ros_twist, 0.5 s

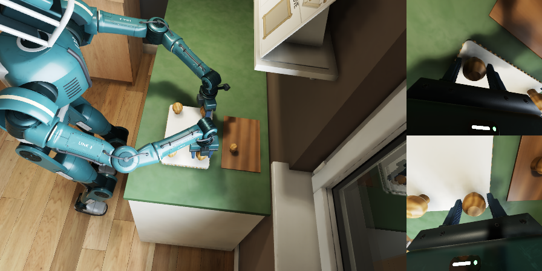R 594 -95 48, 1 0 -100, 98 19 1, 56. L 589 126 48, 0 -1 -100, 32 -95 1, 56. Base. Camera 536 -688 1165, 4 52 -85, 99 9 11

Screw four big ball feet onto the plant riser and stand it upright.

right_twist: {linear: {x: 0.000, y: 0.000, z: 0.000}, angular: {x: -0.03, y: 0.00, z: 2.06}}
right_gripper: {position: 0.056}
left_twist: {linear: {x: 0.000, y: -0.001, z: 0.001}, angular: {x: 0.01, y: 0.02, z: 1.95}}
left_gripper: {position: 0.056}
cmd_vel: {linear: {x: 0.000, y: 0.000}, angular: {z: 0.000}}
